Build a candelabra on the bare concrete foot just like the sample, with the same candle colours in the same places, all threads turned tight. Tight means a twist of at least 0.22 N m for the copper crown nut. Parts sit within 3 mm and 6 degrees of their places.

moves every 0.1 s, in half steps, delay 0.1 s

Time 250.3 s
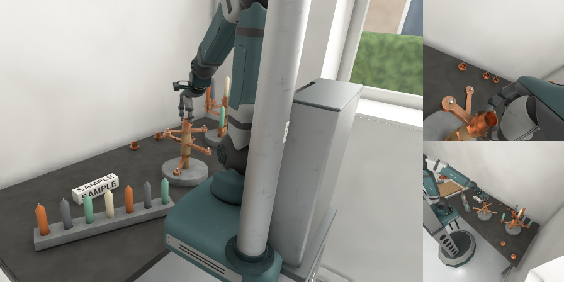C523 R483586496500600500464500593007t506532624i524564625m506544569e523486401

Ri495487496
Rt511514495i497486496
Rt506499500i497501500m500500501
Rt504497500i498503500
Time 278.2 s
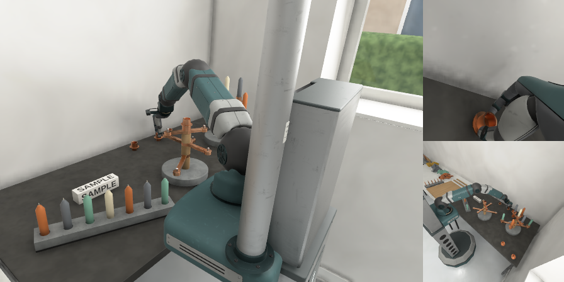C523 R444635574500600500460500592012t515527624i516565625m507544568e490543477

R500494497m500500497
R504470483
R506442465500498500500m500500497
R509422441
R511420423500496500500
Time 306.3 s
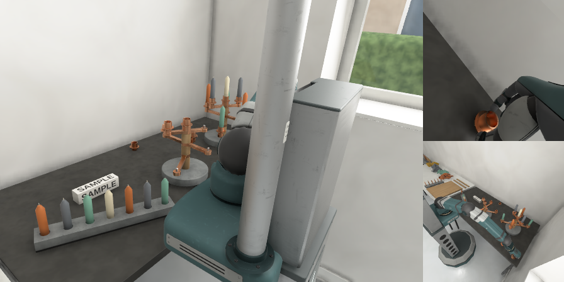C523 R598635578500600500542500591024t515520624i515574626m506543574e556546477

Rt500504500i500495500
Rt500504500i500494500
Rt500504500i500499500
Rt500504500
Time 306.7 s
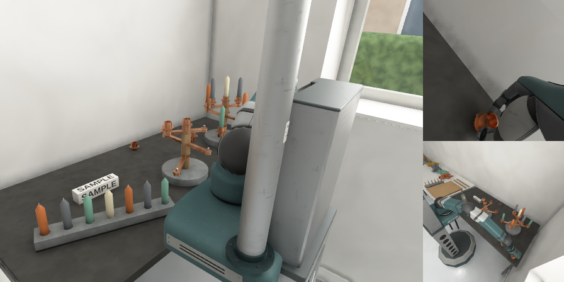C523 R598635578500600500542500591015t515525624i516567626m506543574e556546477

Rt500501500i500496499
Rt500505499i500491498m500500498
Rt500504499i500492499m500500497
Rt500505499m500500497
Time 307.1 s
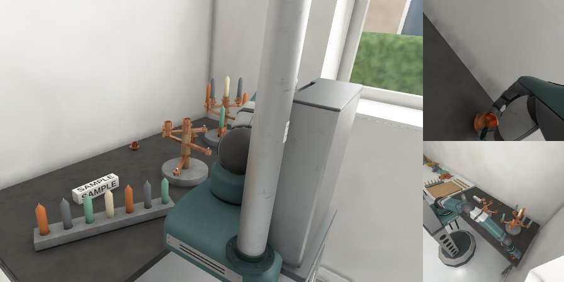C523 R598635578500600500542500591013t515527625i515566625m506543573e556546477

Rt500506499i501494499m500500497
Rm500500497
Rt500506498m500500497
Ri501494498m500500497
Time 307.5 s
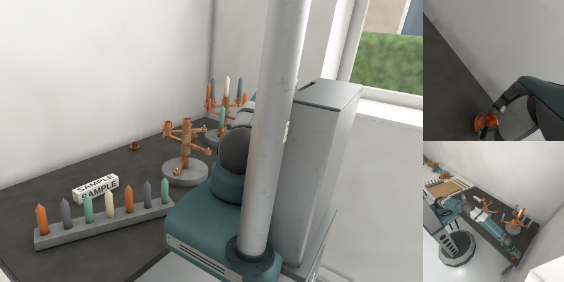C523 R598635578500600500542500591012t515527625i515565626m507543569e556546477

R496496498t501507498i501493498m500500497
R482478486500498500500
R463456474500496500500m500501498
R441446456500494500500t501508498i501493498m500501498
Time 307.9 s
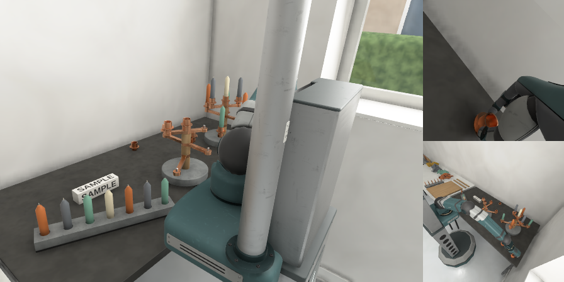C523 R596632576500600500541500591012t515527624i515565625m507544566e555543476

R426450445500492500500t500509498i501491498m500501498
R418452439500492500500t500511498i501490498m500501498
R417454438499492501500i501489497
R417454438499490501500t501512497
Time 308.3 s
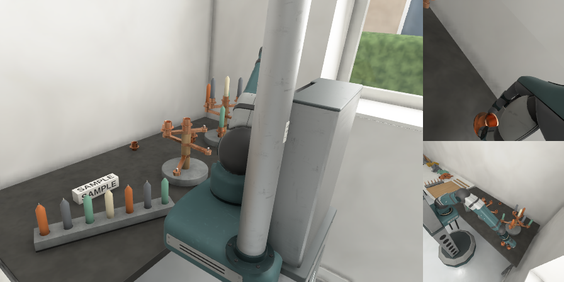C523 R581622565500600501536499593012t515528624i515565626m507545563e548523469

R415456439499490501500i502488497
R414454437499490501500
R415454439499488501500
R414454440499488501500
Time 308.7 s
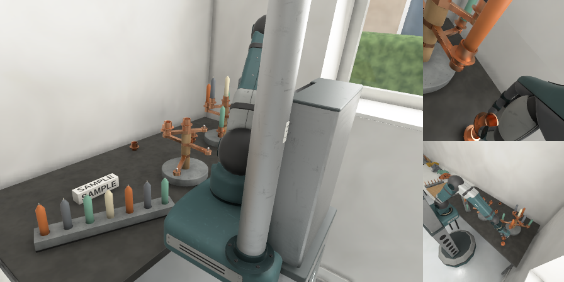C523 R564612552500600501529499596012t515528624i515565626m507545563e539508457

R414456440499486501500
R414456440497486500500
R414454440499486501500
R414454440499486501500
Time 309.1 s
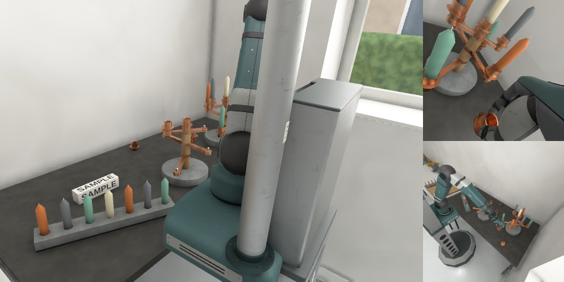C523 R547603539500600500520499598012t515528624i515565626m507545563e531497444

R413454439499484501500
R413454439499482501500
R413454439499482501500
R413454439499480501500
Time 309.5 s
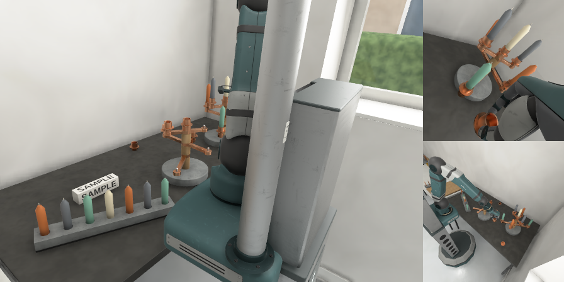C523 R529594526500600501508499600012t515528624i515565626m507545563e525490428

R412454442499480501500
R414456443499480501500
R417458443499478501500
R423460448499480501500
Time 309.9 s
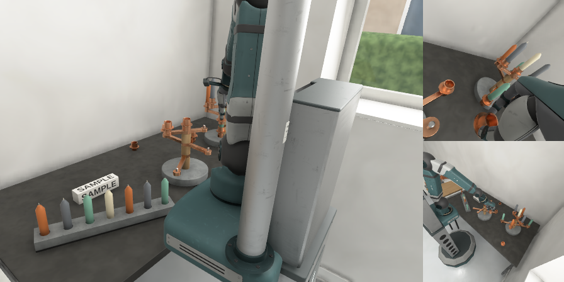C523 R512585513500600501494499600012t515528624i515565626m507545563e522486412

R433464455499482501500
R444472464499484501500
R456478472499488501500
R473486484
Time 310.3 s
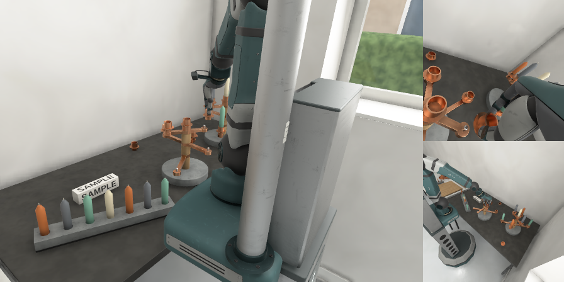C523 R501579505500600500482500598012t515528624i515565626m507545563e523486400

hold
R494500500500498500500
hold
hold
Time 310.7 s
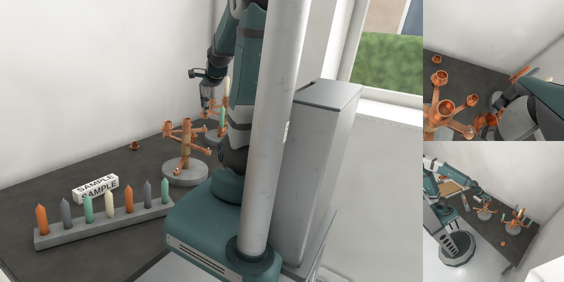C523 R498578503500600500480500598012t515528624i515565626m507545563e523486398

R499512501500496497500
R497524500500490494500
R497530500500490494500
R499524499502494496500
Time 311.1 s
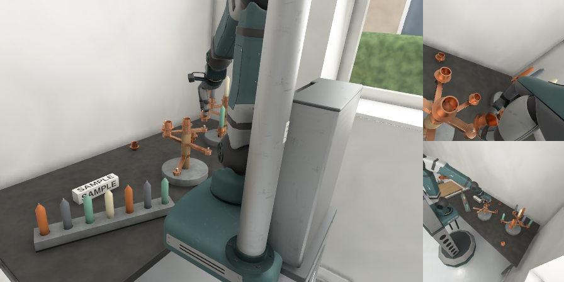C523 R498580503502600500477500597012t515528624i515565626m507545563e523486400

R501516499
hold
hold
hold
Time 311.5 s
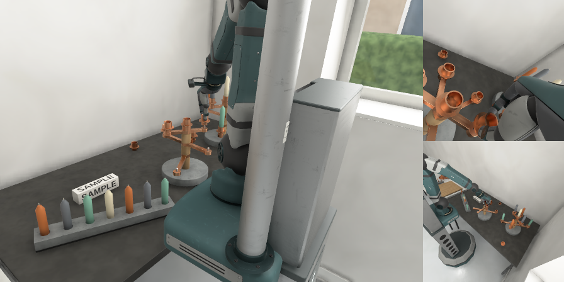C523 R498584503504600501474500597012t515528624i515565626m507545563e523486402

R500500500
R500506500
R500510500
R500512500
R500510500
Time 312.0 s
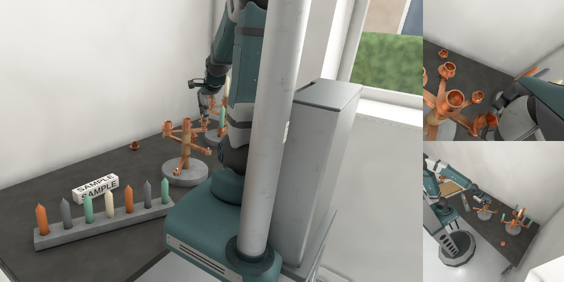C523 R498585503504600501474500597012t515528624i515565626m507545563e522486402

R500510497
R500508497
hold
R500502500
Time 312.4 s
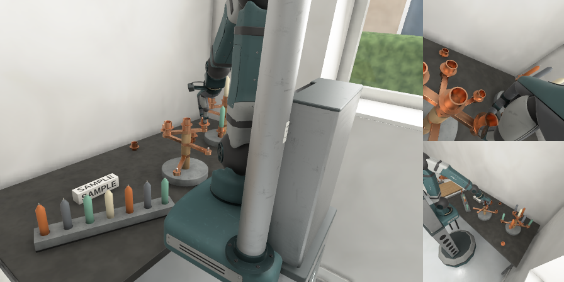C523 R498587503504600501474500597012t515528624i515565626m507545563e522486403

hold
hold
Rt501505499i501494498
R500498500t500501500i500500501
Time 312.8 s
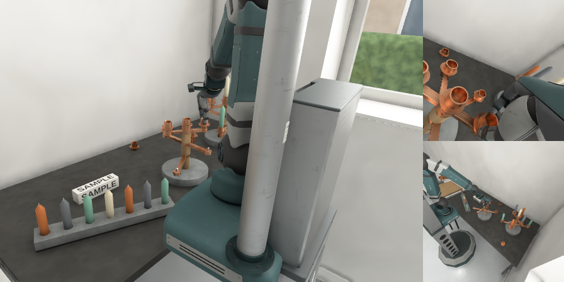C523 R498587503504600501474500597012t515528624i515565626m507545563e522486404

R500496500t500498500i500502500
Rt500496500i500504500
R500496500t500490500i500510499m500500502
R499490501t500491500i500509499m500499506
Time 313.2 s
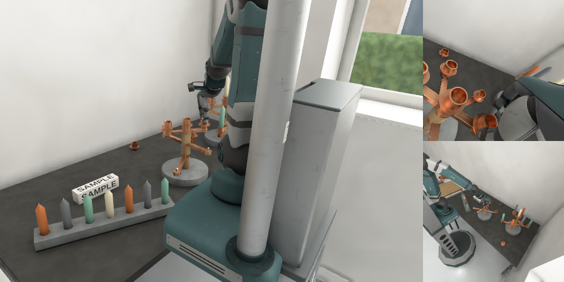C523 R498587503504600501474500597017t515525624i516568626m507545563e522486403

R491468505500498500500t500495500i500505499m500498507
R478448512500494500500t500499500m500499508
R448456528500488500500t500501500
R418480544499484501500m500500504
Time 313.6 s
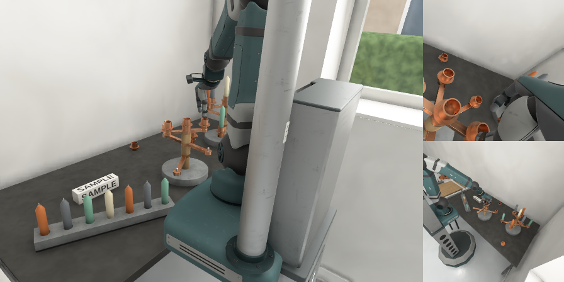C523 R496581504504600501472500596026t515518624i515575625m507543570e523486401

R399496553499482501500
R397500553500484503500
R397500550500486503500
R395502551500486503500
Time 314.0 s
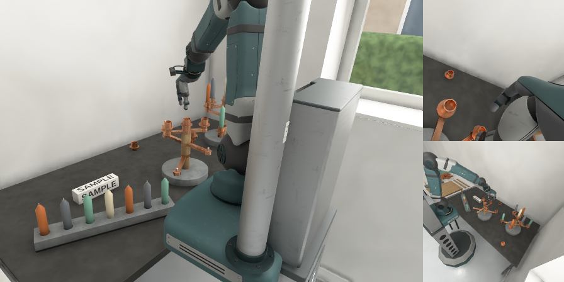C523 R475578516503600501460501592025t515519624i515575625m507543574e518487414

R394504552500486503500
R395508551500488503500
R400522550500490503500
R405540547503490503500
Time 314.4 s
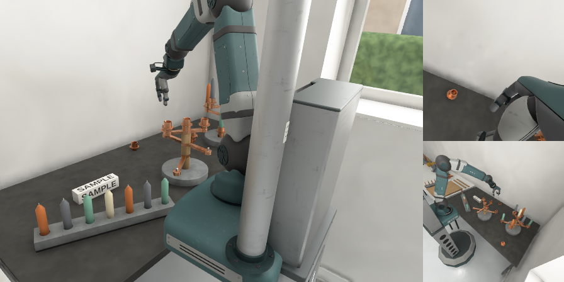C523 R454579527502600500452501588025t515519624i515575625m507543574e509491429

R416564541503492503500
R429580534501494501500
R440592529500496503500
R448598526501496501500
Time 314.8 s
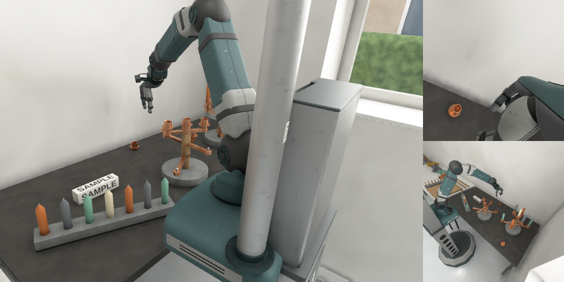C523 R438593535501600500447501585025t515519624i515575625m507543574e498500443

R452602524501496501500
R453600523
R456592520501498501500
R461582519501498501500
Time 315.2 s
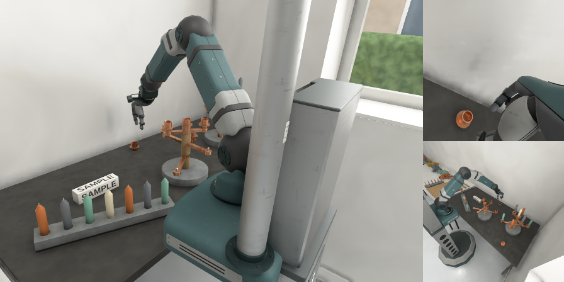C523 R428613540501600500445501583025t515519624i515575625m507543574e489512455

R469568517501498501500
R477554513
R485530508
hold
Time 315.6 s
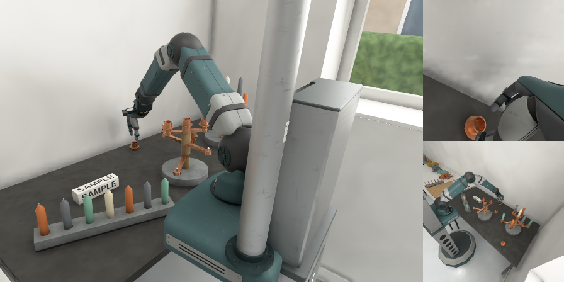C523 R422627544500600500444500583025t515519624i515575625m507543574e482523461

R499500499
hold
R500500500
hold
hold
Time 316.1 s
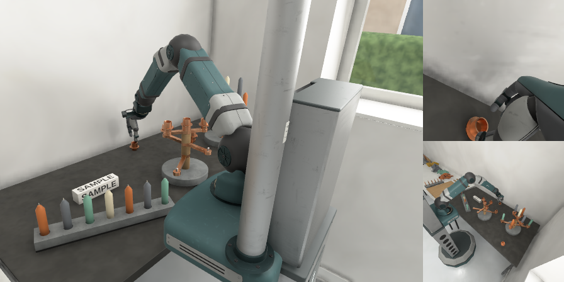C523 R422627544500600500444500583025t515519624i515575625m507543574e482525462

R501498501
hold
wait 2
R501520499
R504536499
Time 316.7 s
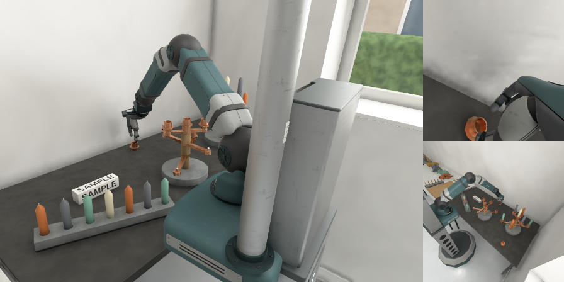C523 R422627544500600500444500583025t515519624i515575625m507543574e482524462

R504540499
R501530499
R501516499
R500506500
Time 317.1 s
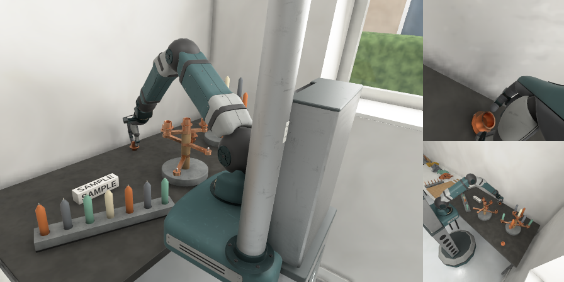C523 R422634544500600500444500583025t515519624i515575625m507543574e481528464

hold
Rt500505500i500496500
hold
hold
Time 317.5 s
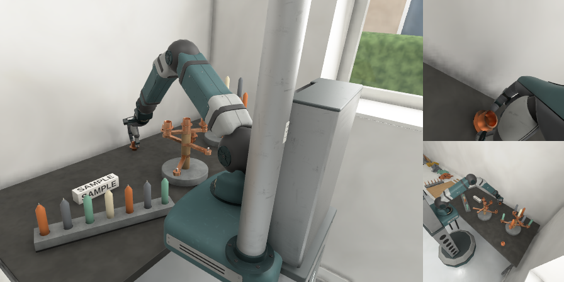C523 R422635544500600500444500583022t515521624i515573625m507543574e481528464

Rt500504500i500497500
Rt500504500i500497500
Rt500504500i500496500
Rt500504500
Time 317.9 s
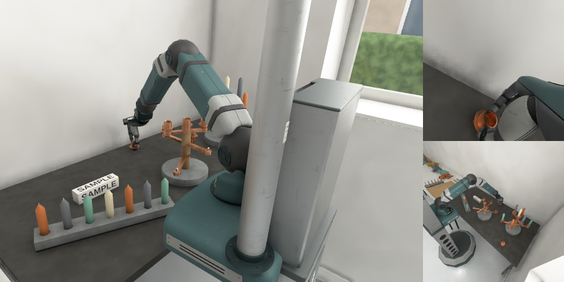C523 R422635544500600500444500583016t515526624i516570625m507543574e481528464

Rt500504500i500502500
Rt500501500
Rt500503499i500496499
Rt500507498i500490499m500500497
Rt501511497i501487498
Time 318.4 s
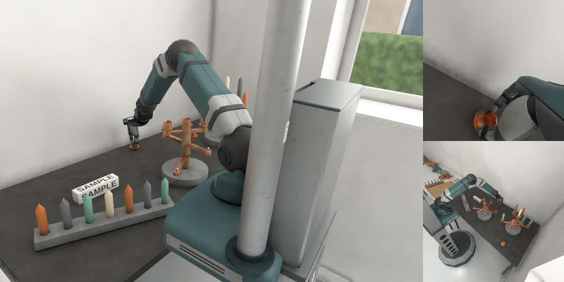C523 R422635544500600500444500583013t515528624i516570625m507543574e481528464

Rm500500497
Rt501512497i502489497m500500497
Rm500500497
Rm500500497
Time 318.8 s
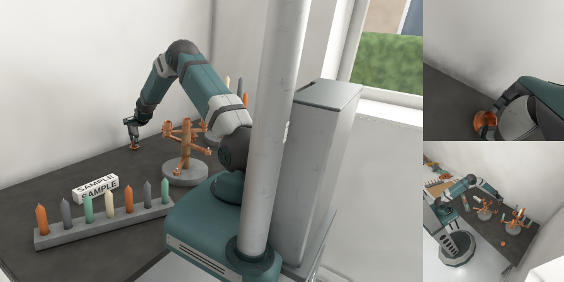C523 R422635544500600500444500583011t515529624i515567625m507543571e481528464

Rm500500497
R500496497
R500474482500498500500m500500497
R501448462500496500500
